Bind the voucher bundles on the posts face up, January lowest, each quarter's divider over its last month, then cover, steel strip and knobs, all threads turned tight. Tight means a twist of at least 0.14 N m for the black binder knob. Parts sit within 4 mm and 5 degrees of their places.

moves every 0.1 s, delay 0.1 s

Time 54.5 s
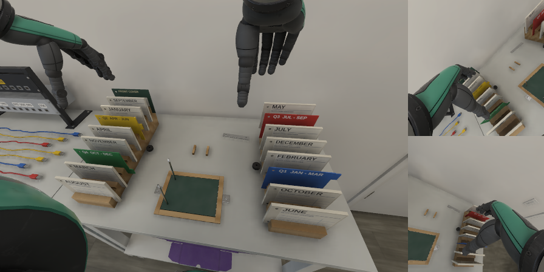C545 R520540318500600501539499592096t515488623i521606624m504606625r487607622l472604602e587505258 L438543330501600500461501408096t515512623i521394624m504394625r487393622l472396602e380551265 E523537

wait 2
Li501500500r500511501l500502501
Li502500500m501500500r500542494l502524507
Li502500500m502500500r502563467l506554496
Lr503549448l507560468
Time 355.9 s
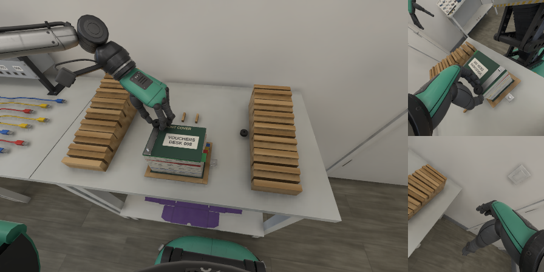C554 R615555299500600501514499599096t515488623i521606624m504606625r487607622l472604602e627537196 L468588324499600500404499528028t515474624i524432626m507432626r490459563l478460557e390526278 E508545

L500499498502449499500r500500502
L500501498501452500500r500500502
L501499499501455500500l501501501
L501499500501456500500
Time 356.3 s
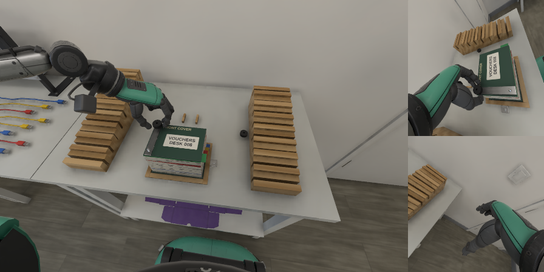C554 R615556299500600501514499599096t515488623i521606624m504606625r487607622l472604602e627538197 L467589324499600500409499458028t515475624i524432626m507432626r490459565l478460559e381529265 E508545

L501499499501455500500
Re501500500 L500499499501454500500e503503506
L500499500501452500500
L500500501501449500500
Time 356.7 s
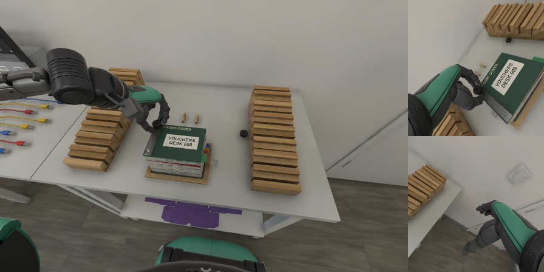C554 R615556299500600501514499599096t515488623i521606624m504606625r487607622l472604602e627537196 L467589324500600500453500412028t515475624i524432626m507432626r490459566l479461560e380530263 E508545

L501499501501447500500
L501499501501446501500t500498501i500504500m500504500
L500500500500445501500t500496501i500506500m500506500e544486550
L500500500500445501500t500495500i500506500m500506500
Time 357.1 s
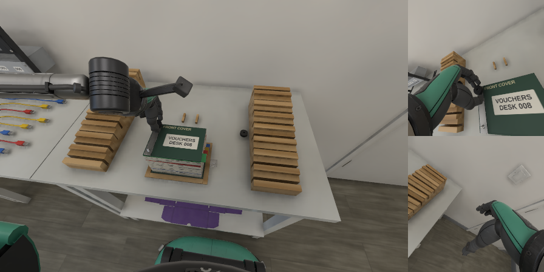C554 R615556299500600501514499599096t515488623i521606624m504606625r487607622l472604602e627537196 L468588324501600501526500403025t515474625i524434626m507434626r490459566l479461560e389527278 E508545

L500500500500445501500t500494499i500501499m500501499e547493539
L500500499500450502500t501497499i500502499m499503499e543486530
L500499499499469502500t502490497i499506498m499506497r500500499l500500499
Lt503484495i498510497m499510496r500500497l500500497
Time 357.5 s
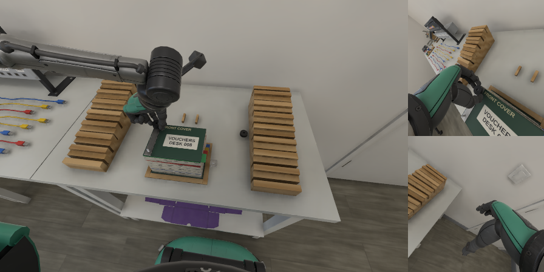C554 R615556299500600501514499599096t515488623i521606624m504606625r487607622l472604602e626537196 L468589324500600501583501445020t514471624i524436625m506435626r490459566l479461560e407523293 E508545

Lt503480494i498511497m500511496l501500497
Li498511497r500500497
Lr500500497l501499497
hold
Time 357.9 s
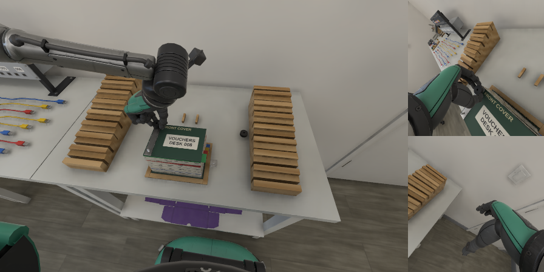C554 R615556299500600501514499599096t515488623i521606624m504606625r487607622l472604602e627537196 L468589324500600500585500448018t515470624i524437625m507437625r490460562l479461556e410521295 E508545

L500500500500513500500t503473490i497515495m499514494r500500497l500500498e492494494
L499500500500534500500t503471488i497516494m499515493r500500497l500500498
L499500499499549500500l500500498
L499500499499553500500t503470487r500499498l500499498
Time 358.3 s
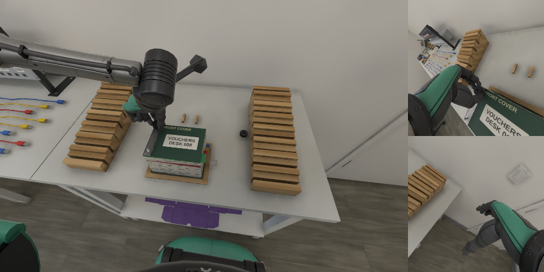C554 R615556299500600501514499599096t515488623i521606624m504606625r487607622l472604602e626537196 L468589324499600500565500424017t515469624i524438625m506438625r491460559l479460553e405520292 E508545

L500500499499554499500e455511457
Re501503501 L500500499499555499500
L500500499500554499500t502471488i497516494r499499499l500499499
L500501499500553499500
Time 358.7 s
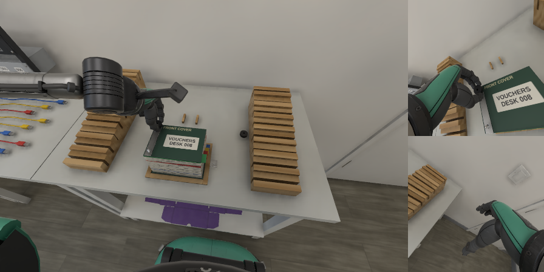C554 R615556299500600501514499599096t515488623i521606624m504606625r487607622l472604602e627538196 L468589324499600500493500400017t516469624i524438625m506437625r491459557l479459552e388524275 E508545

L500501500499550499500
L500501500499547499500r500499499
L500501500499544499500e496501494
L500501500499543499500
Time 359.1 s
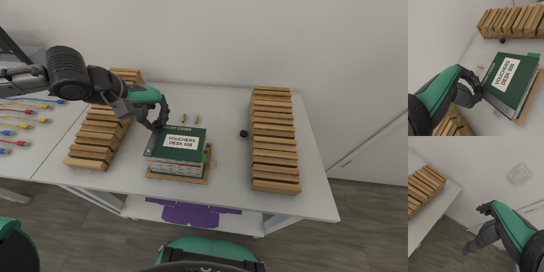C554 R615556299500600501514499599096t515488623i521606624m504606625r487607622l472604602e627538197 L468589324499600500431500428017t515469624i524438625m506437625r490458556l478459551e380531262 E508545

L500501500499543500500
L500501500499546500500
L500501500499550500500
L500501501498554500500
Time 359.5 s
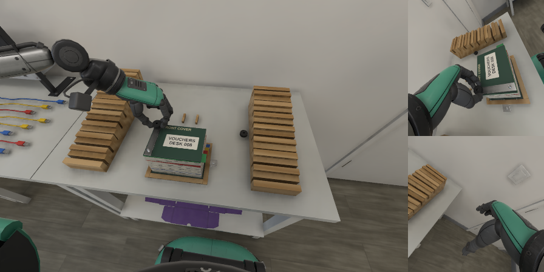C554 R615556299500600501514499599096t515488623i521606624m504606625r487607622l472604602e627538197 L467589324499600501401499484017t515469624i524438625m506438625r490458556l478459551e382529266 E508545

L501500501498555500500
L501500501499555500500
L501500501499555500500e534499538
L501500500499555500500
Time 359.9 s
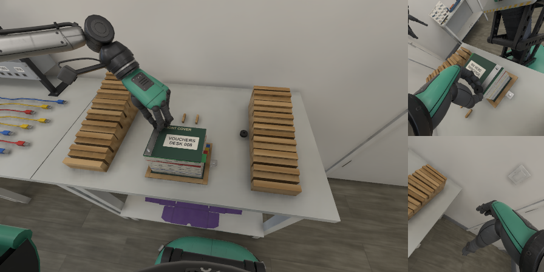C554 R615556299500600501514499599096t515488623i521606624m504606625r487607622l472604602e627538197 L468589325500600501418499558017t517469624i524438625m506438625r490458556l478459551e392529281 E508545

L500500500499554501500t499471488i497517494m500512495e538496532
L500500500499547501500e533493524
L499500500500489500500t494471487
Lt491471488i498519493m500510496
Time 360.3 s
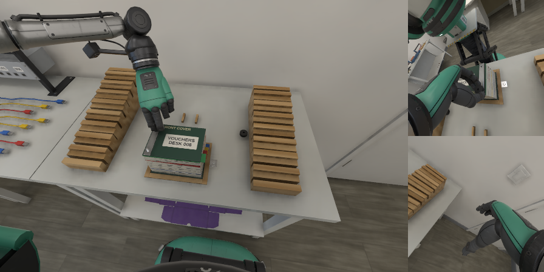C554 R615556299500600501514499599096t515488623i521606624m504606625r487607622l472604602e626538196 L468589324500600501470499595016t523469624i523436626m506441624r490458556l478459551e405527293 E508545

hold
Li498517493m499513494
hold
L501500500500502500500
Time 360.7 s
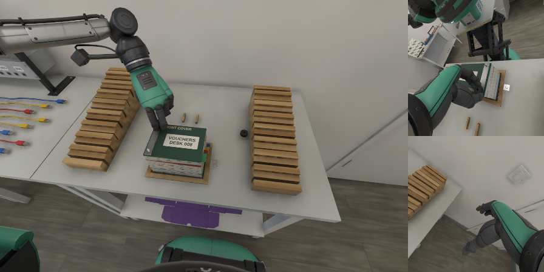C554 R615556299500600501514499599096t515488623i521606624m504606625r487607622l472604602e627538197 L468589324500600501446500584017t516469624i524437625m506438625r490458556l478459551e401528289 E508545

L501500500500508500500
L501500500500513500500i497516494
L501500500500516500500
L501500500500515500500
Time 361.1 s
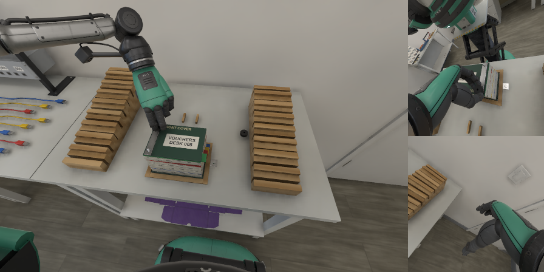C554 R615556299500600501514499599096t515488623i521606624m504606625r487607622l472604602e627538197 L468589324501600501456500590017t518469624i525437625m506439625r490458556l478459551e402528291 E508545

L501500500500510500500t494471488i497517494m500511495
hold
hold
Lt491471488
Lt496480493i497512496m500507497
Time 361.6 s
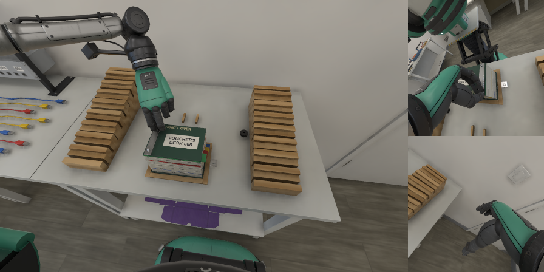C554 R615556299500600501514499599096t515488623i521606624m504606625r487607622l472604602e627538197 L468589324501600501466500594016t520469624i525437625m505440625r490458556l478459551e405528293 E508545

Lt498494498i499504499m500502499
L500499500t500501500i500499500m500499500
Lt499501500i500499500m500498500
Lt498502500i500499500m500498500
Lt498502500i500498500m500498500
Lt498506500i500494500m500493500r500501502l500501501
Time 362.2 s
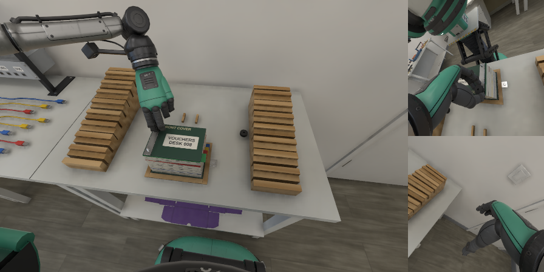C554 R615556299500600501514499599096t515488623i521606624m504606625r487607622l472604602e626538197 L468588324501600501467500594021t521472624i525434626m505437625r490458556l478459551e405528293 E508545

Lt497506500i499494500m501490500r500501504l500501503
Lt497504500i499496500m501493500l500501503
Lt497501500m501498500r500501506l501501505
Ll500500504
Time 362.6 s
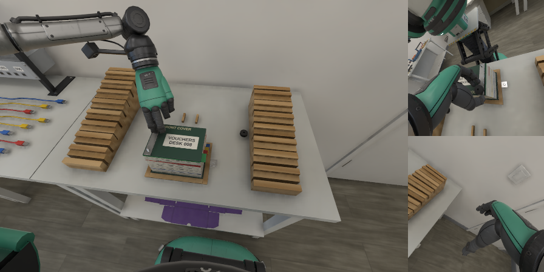C554 R615556299500600501514499599096t515488623i521606624m504606625r487607622l472604602e627538197 L468588324501600501467500594035t517478624i524428626m506428625r490459559l478460554e405528293 E508545

Lr500501505l500500503
Lt499500500r500500502l500500502
Lr500500502
L501497500500499500500
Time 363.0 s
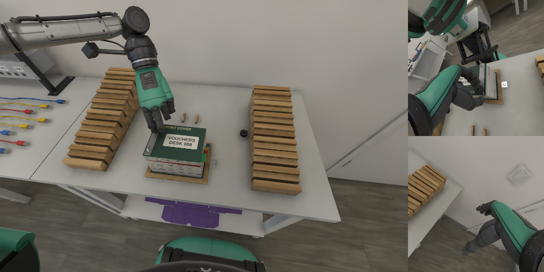C554 R615556299500600501514499599096t515488623i521606624m504606625r487607622l472604602e627538197 L468588324501600501467500594034t516478624i524428626m506429625r490460565l478460558e405528293 E508545

L505487500500495500500l501500501
L510480501500490501500
L514485502500485501500l500501501
L517495503500482501500e501495500
